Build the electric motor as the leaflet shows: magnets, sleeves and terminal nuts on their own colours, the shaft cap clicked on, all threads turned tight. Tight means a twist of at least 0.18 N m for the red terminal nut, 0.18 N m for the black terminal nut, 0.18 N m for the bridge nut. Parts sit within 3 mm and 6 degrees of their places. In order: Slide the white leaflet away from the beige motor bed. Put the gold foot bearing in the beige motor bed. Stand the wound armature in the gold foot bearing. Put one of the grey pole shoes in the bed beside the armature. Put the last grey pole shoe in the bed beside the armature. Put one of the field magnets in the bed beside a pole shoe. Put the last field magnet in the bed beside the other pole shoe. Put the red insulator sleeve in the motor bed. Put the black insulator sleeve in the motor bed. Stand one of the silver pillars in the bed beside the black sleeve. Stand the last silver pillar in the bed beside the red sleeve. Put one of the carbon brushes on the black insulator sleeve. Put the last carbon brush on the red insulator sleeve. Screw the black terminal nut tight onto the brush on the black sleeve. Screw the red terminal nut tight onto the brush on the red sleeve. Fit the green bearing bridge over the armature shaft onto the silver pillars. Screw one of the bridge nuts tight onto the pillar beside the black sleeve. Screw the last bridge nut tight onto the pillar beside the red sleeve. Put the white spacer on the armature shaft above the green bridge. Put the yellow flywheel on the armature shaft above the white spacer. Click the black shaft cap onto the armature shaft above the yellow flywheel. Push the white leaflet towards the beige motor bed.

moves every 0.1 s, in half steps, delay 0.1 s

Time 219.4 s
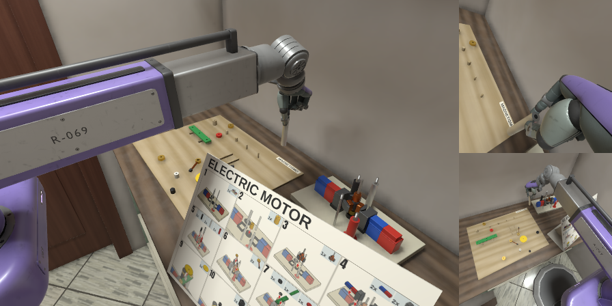C535 R539590415500600500543500590000t515538621i516563622m507533570r492528565l483531557e509541375

R566498370
R568498371500498498500
R565498372
R565498374498498500500
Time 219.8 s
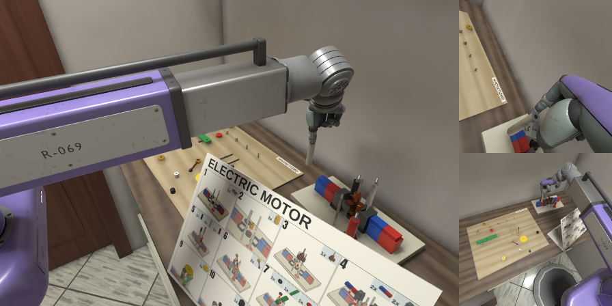C535 R551590390500600501542499591000t515538621i516563622m507533570r492528565l483531557e520541354

R555498393
R543498417498498500500
R524498450
R511498476
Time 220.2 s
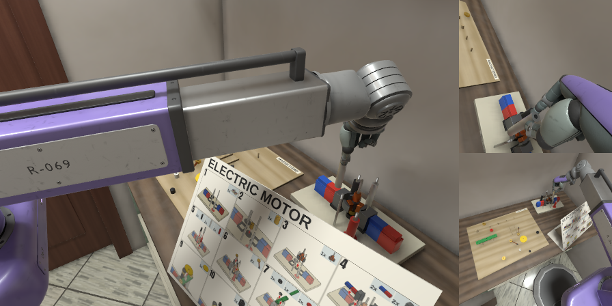C535 R562590370500600501541499591000t515538621i516563622m507533570r492528565l483531557e530541337

hold
hold
R498498500
hold
hold
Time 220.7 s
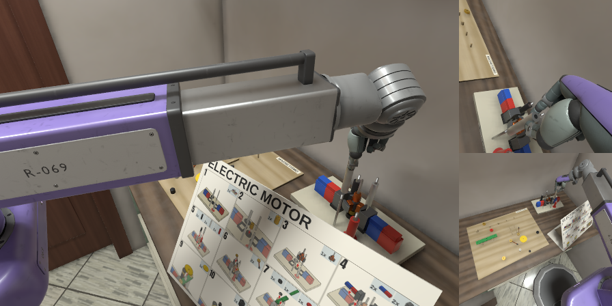C535 R564590367500600500540500591000t515538621i516563622m507533570r492528565l483531557e531541335

R498500500
hold
hold
R498498500
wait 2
R498506500507500497500
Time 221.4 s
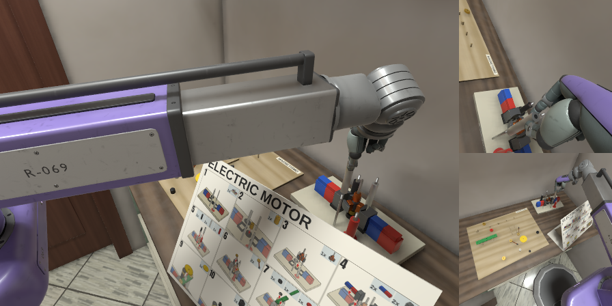C535 R564590367500600500540500591000t515538621i516563622m507533570r492528565l483531557e531541335

R498514500513500496500
hold
R498504498
hold
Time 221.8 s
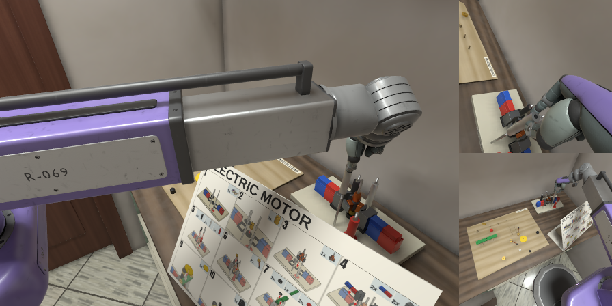C535 R564592367502600506540494591000t515538621i516563622m507533570r492528565l483531557e530544333

hold
R498500498
R498500498502500498500
R498502498
R498504498
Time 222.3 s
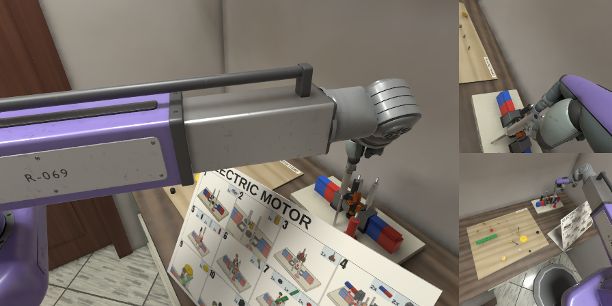C535 R564593367502600506540494591000t515538621i516563622m507533570r492528565l483531557e530545333

R498506498
R498508500
R498508500
R498510500
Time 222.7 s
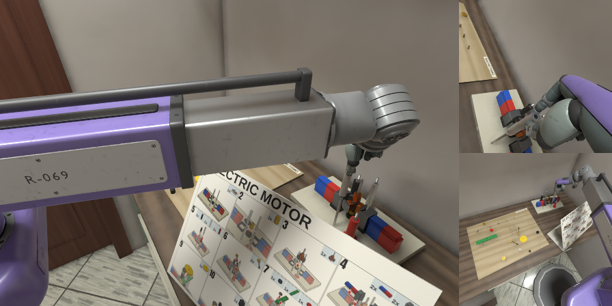C535 R564594367502600507540493591000t515538621i516563622m507533570r492528565l483531557e530546332

R500508498
Rt503512496r500501498
hold
hold
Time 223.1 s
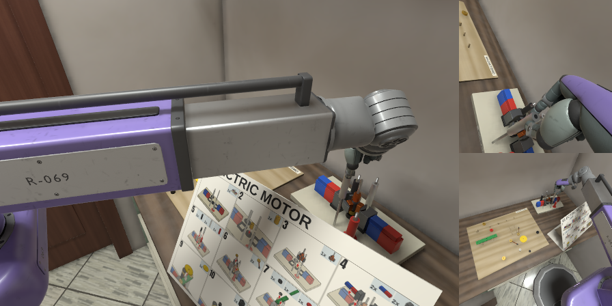C535 R564596367502600507540493591000t515538621i516563622m507533570r492528565l483531557e530548332

hold
hold
R498522500
R498546500
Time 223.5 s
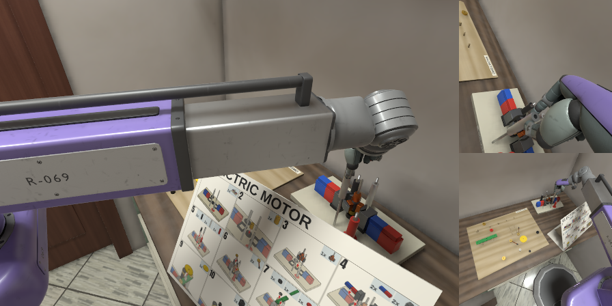C535 R564596367502600507540493591000t516538622i516563622m507533570r492529564l483531557e530548332

R498568500
R498572498
R498576498
R498574498
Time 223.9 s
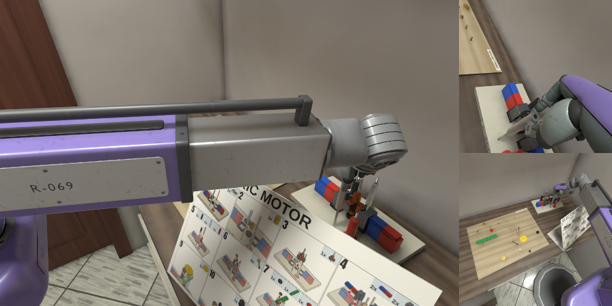C535 R564607367502600507540493591000t516538622i516563622m507533570r492529564l483531557e530557332

R498562500
R498548500
R498526500
Rt501512496
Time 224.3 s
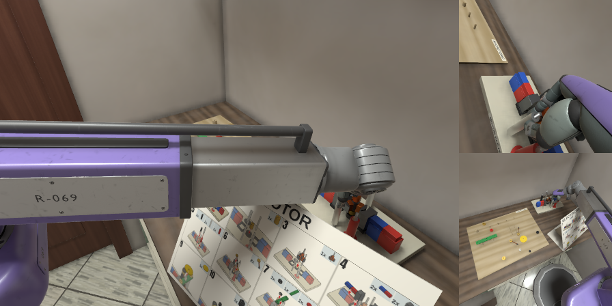C535 R564620367502600507540493591000t516538622i516563622m507533570r492529564l483531557e530568332

hold
hold
Rt500509497i501490498
R498500498500498500500t500503499i500497499r500500499l501500500
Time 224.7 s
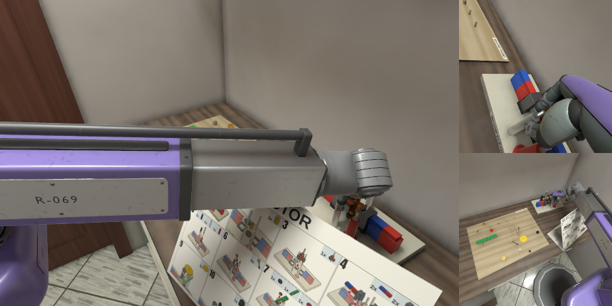C535 R564621367502600507540493591000t516539622i516563622m507533570r492529564l483531557e530569332

Rt500499500i501500500r500500499l500500499
Ri500501500r499500500l500500501
Rt501499500i500501500r499500500l500500501
Rr500500501
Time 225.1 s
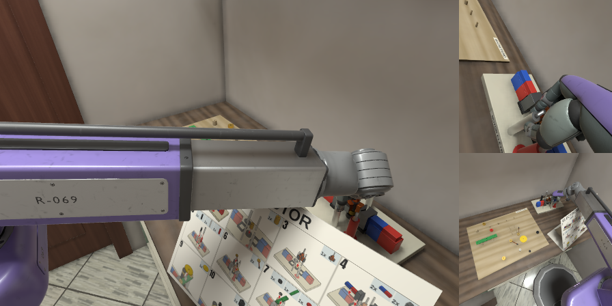C535 R564621367502600507540493592000t515537622i516565623m507533570r492529565l483531556e530569332

R500498500t501497499i500503500r501500500
Rt500491500i500507500m500500504r500500503l500500504
Rt499490500i499508500m500501506r499501505l500500505
Rt499492500i499504500m499502511r499501505l500501509
Ri499500500m499502507l500501506
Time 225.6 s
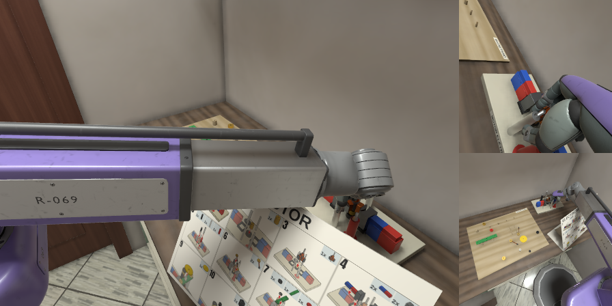C535 R564621367502600507540493592008t516530622i515571623m507533574r492529568l483531560e531569332

R498484500i500497500m500503505r500501503
R498458500m500501503r500501503l500500502
R491438504500502500500m500501503r500501503l500501502
R479434514500506500500i500499500r500501503l500501502
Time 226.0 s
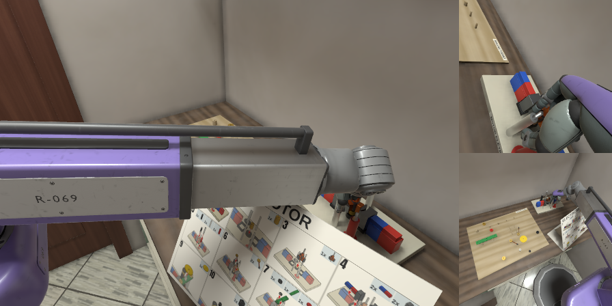C535 R564618367502600507539493592012t515526622i515570623m507536582r492530574l482531565e530567332

R457446532498514500500m500501502r499501503l500501502
R435464551498520500500m500500502l500501504
R416480565498524500500t500497500i500503500m500500502
R408488574500526502500r500500501
